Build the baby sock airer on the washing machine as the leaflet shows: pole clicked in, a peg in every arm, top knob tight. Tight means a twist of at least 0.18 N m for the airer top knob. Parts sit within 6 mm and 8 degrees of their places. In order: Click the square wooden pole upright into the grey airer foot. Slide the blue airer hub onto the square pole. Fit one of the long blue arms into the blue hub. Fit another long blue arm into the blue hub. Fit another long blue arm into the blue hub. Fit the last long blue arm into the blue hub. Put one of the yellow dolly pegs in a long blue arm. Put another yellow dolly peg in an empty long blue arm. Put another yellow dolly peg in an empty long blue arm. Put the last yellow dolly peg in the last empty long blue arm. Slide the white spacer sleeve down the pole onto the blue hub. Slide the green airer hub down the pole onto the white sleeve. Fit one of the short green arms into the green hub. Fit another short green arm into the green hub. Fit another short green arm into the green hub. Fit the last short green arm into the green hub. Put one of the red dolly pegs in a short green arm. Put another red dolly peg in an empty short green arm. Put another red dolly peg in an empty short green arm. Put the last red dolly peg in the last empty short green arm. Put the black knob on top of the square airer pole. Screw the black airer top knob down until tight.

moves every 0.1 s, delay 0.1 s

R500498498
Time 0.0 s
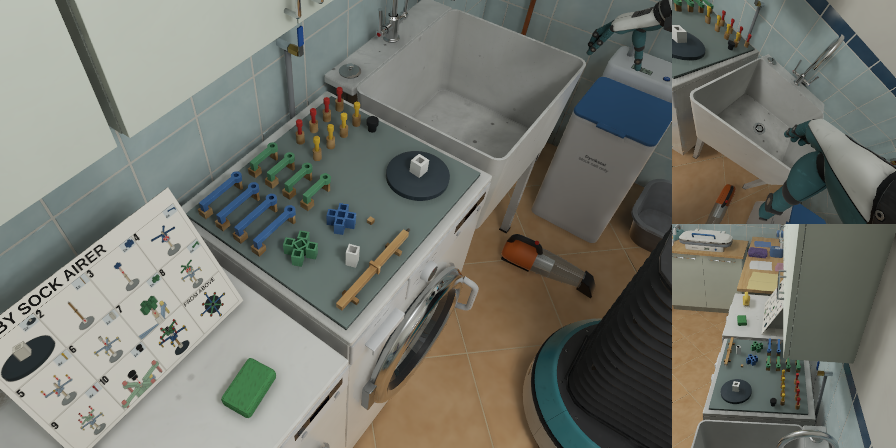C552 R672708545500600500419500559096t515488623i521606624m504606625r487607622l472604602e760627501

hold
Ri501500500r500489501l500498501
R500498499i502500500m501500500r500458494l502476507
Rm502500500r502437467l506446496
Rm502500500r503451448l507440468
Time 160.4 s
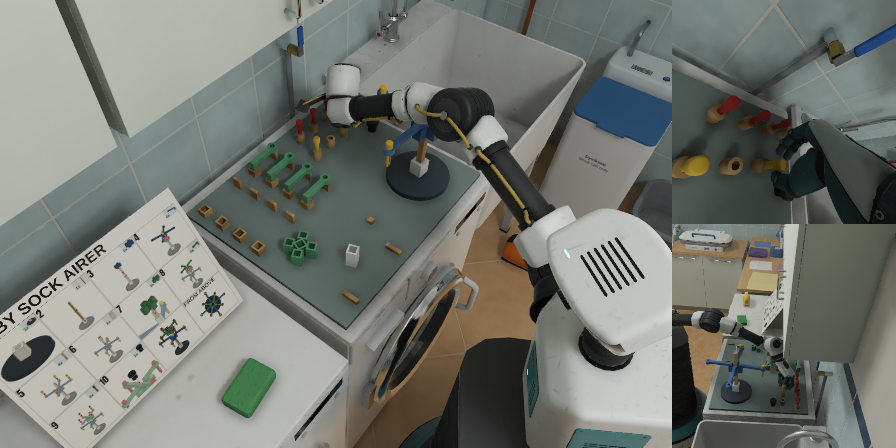C552 R504742530528595511463500593021t515529625i524565625m507565625r490540566l479539560e558670447

Rt500505500i500495500m500495500
Rt500505500i500495500m500495500
Rt500500499i500494500m500500499
Rt500505498i499498499m500498499
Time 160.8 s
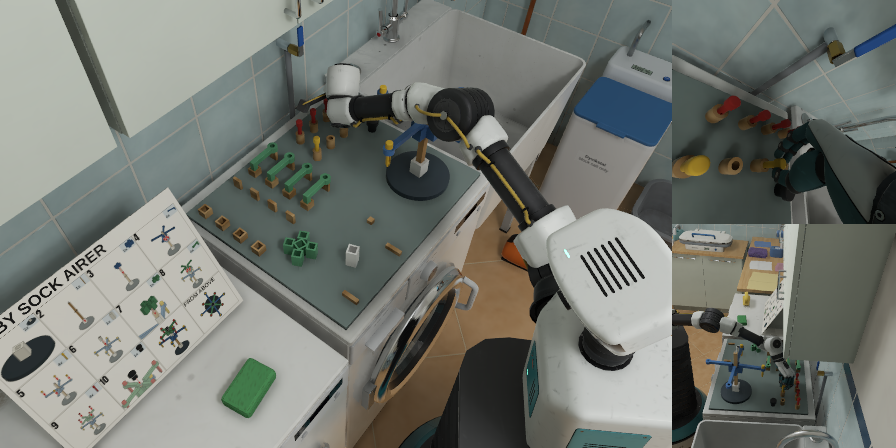C552 R504742530528595511463500593012t515533625i524559626m507560626r490540566l479539560e558670447

Rt500510497i499498498m500496498r500500499l500500499
Rt501511497r500500497l500500497
R502495498i499497499m499495498l501500497
R502489498r500500497
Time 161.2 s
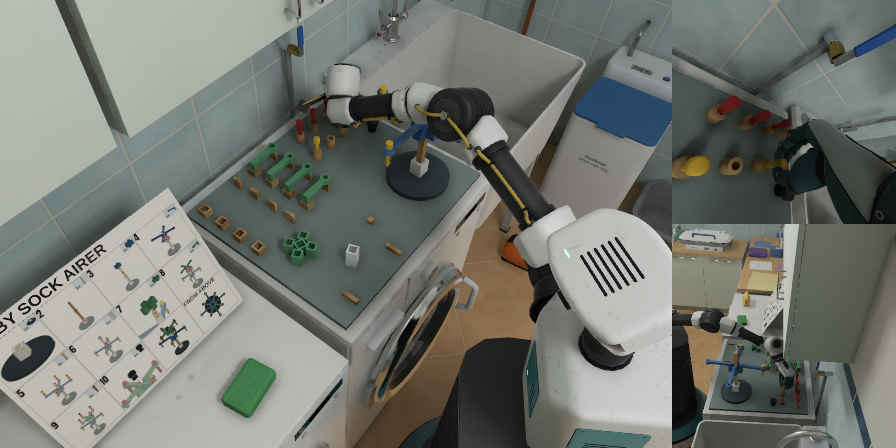C552 R504742530528595511463500593010t515535624i524558625m507560625r490540565l479539558e558670447

R502482498r500500497l501501497
R502476497m500494498
R504472499r500500497l500500498
R507470502500501500500t500509498r500500497l500500498
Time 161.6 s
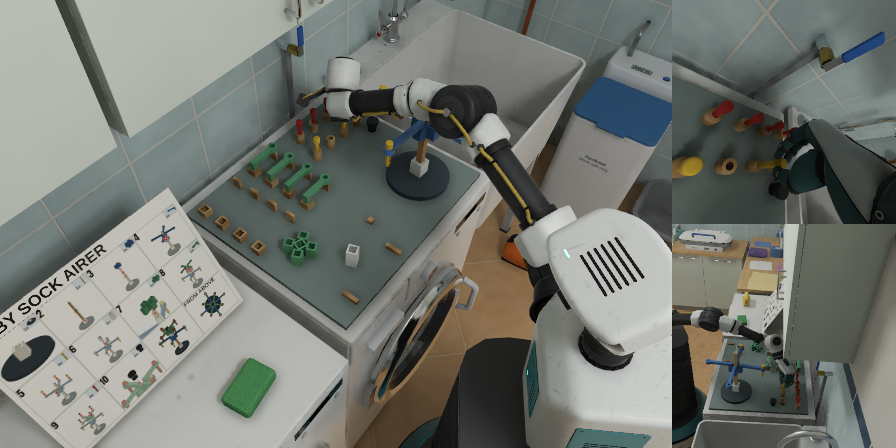C552 R504736530528595511463500593010t515535624i523558625m506560625r490540561l479540555e559668447

R515472510500503500500l500500498
R525477519500505500500r500501498l500501498
R533483525500506500500i499496499
R536486526500505500500t500510497l500501499
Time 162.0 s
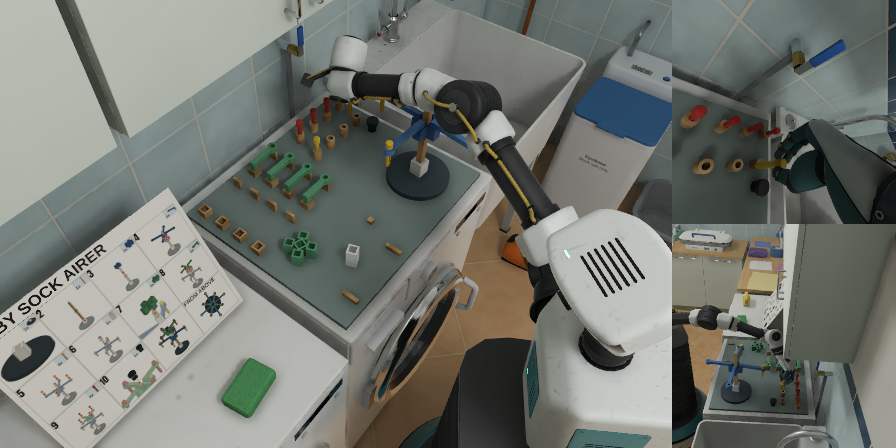C552 R509726535528596510466500594010t515535625i523558625m506560626r490540558l479540552e561666447

R532487521501504500500m500494497r499501499l500501499
R524489514501503500500t500511496i500495498m500493497
R515493507501502500500t501512496r500501499
R507496501r500502499
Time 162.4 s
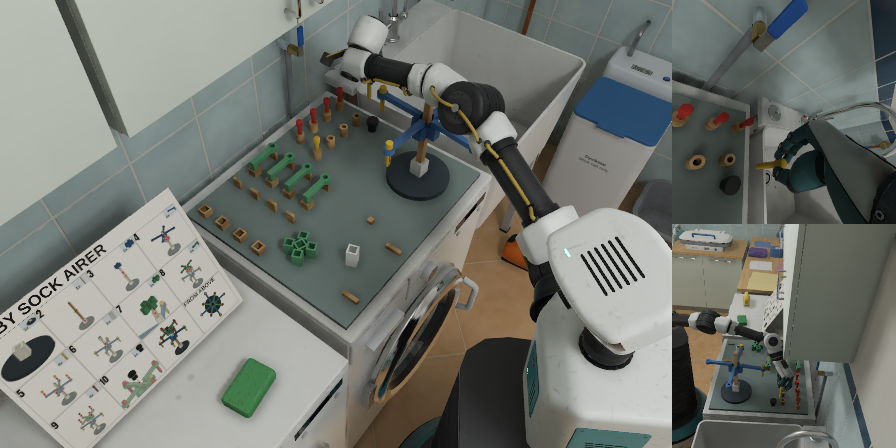C552 R521722544528596508472500596009t515535625i524558625m506560625r490541557l478541551e563669450

hold
Ri499497499
hold
hold
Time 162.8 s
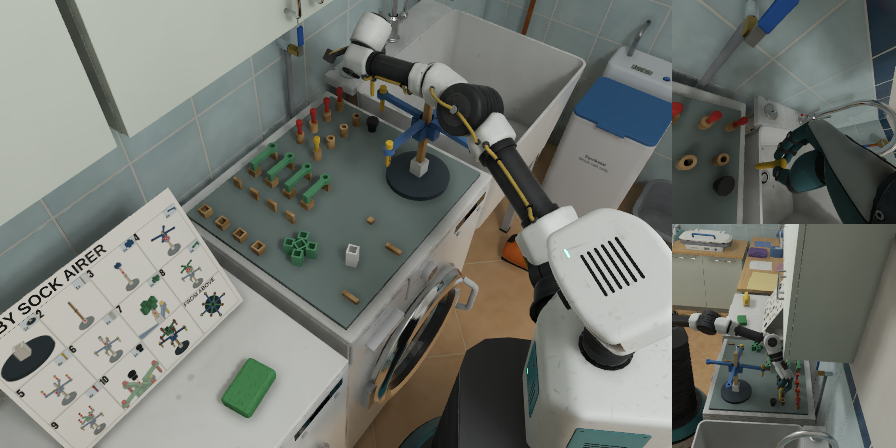C552 R522721545528596508473500596009t515535624i524557625m506560625r490543556l478541551e563670450

hold
R503498496
R503498495
R503498495
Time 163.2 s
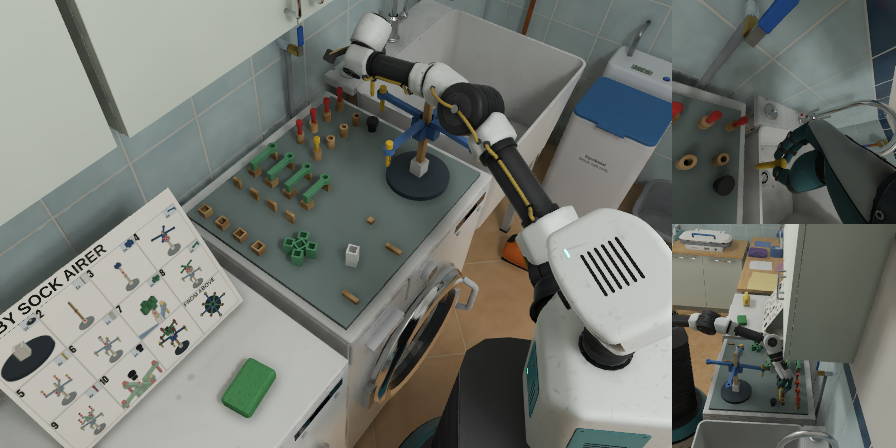C552 R522721545528596508473500596009t515535624i524557625m506560625r490543556l478541551e563670450

hold
hold
hold
B502502497
B509508489
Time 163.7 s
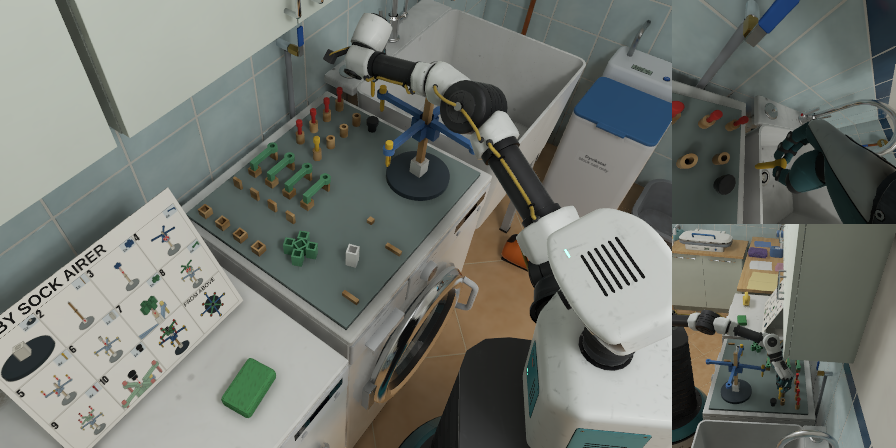C552 R522721545528596508473500596009t515535624i524557625m506560625r490543556l478541551e564669450

B520517476
B530526464
B537532457
B540535453
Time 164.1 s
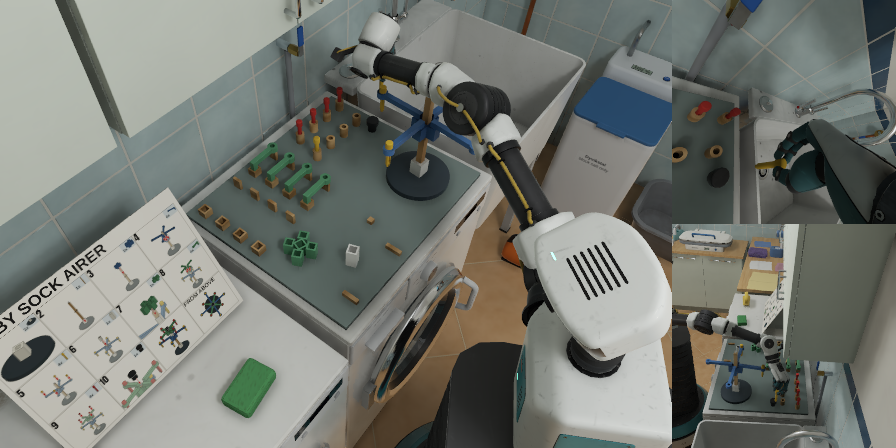C552 R529721545529596506479500598009t515535624i524557625m506560625r490543556l478541551e563669447

B542536450
B538533454
B532528461
B523519473
